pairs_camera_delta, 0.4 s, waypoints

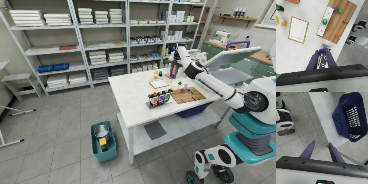R 1087 235 1191, -19 53 83, 19 -81 56, 60. L 316 -147 1046, -3 78 62, 75 43 -50, 30. Base. Camera 1610, 3 -79 -61

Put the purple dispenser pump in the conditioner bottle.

R: position x=+0 y=+0 z=+0 | L: position x=-78 y=+35 z=-66 rotation rx=+0.0 ry=-25.5 rz=-20.3 grip=-30 | base forward=+0 left=+0 turn_left=+0.0
